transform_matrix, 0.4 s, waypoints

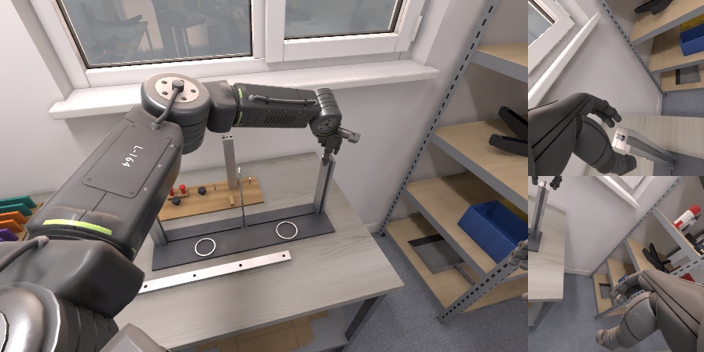R 488 -188 300, 1 2 -100, 100 9 1, 46, tips 12 10 105, 20 69 106, 5 69 106, -8 34 56, -18 33 50. L 697 191 244, 0 0 -100, -100 -2 0, 48, tips 12 -9 105, 20 -69 106, 6 -70 105, -8 -34 55, -18 -34 49. Base. Head 32 41. Camera 125 44 668, 63 40 -66, 53 -85 0
right matrix: -0.089 0.996 0.008 0.488 0.996 0.089 0.021 -0.188 0.020 0.010 -1.000 0.300; gripper: 0.046; thumb: 0.012 0.010 0.105; index: 0.020 0.069 0.106; middle: 0.005 0.069 0.106; ring: -0.008 0.034 0.056; little: -0.018 0.033 0.050
left matrix: 0.022 -1.000 0.004 0.697 -1.000 -0.022 -0.003 0.191 0.003 -0.004 -1.000 0.244; gripper: 0.048; thumb: 0.012 -0.009 0.105; index: 0.020 -0.069 0.106; middle: 0.006 -0.070 0.105; ring: -0.008 -0.034 0.055; little: -0.018 -0.034 0.049
base: 0.000 0.000 0.000
head: 0.560 0.722

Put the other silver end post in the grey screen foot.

right matrix: -0.078 0.997 0.002 0.489 0.997 0.078 0.023 -0.188 0.023 0.004 -1.000 0.300; gripper: 0.047; thumb: 0.012 0.009 0.105; index: 0.020 0.070 0.106; ring: -0.008 0.034 0.055; little: -0.018 0.034 0.049
left matrix: 0.627 -0.779 0.009 0.698 -0.779 -0.627 -0.003 0.191 0.007 -0.005 -1.000 0.244; index: 0.019 -0.069 0.106; ring: -0.008 -0.034 0.054; little: -0.017 -0.033 0.050
